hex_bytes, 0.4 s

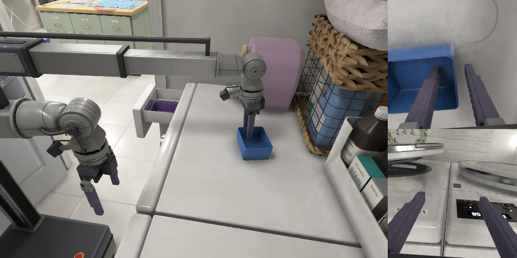R -210 497 361, 0 100 0, 16 0 99, 80. L 192 495 621, 9 100 1, -7 0 100, 36. Camera 1513, 1 62 79, 100 -2 0

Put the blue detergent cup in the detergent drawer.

8008008008008008000008007FF800800800800FFF
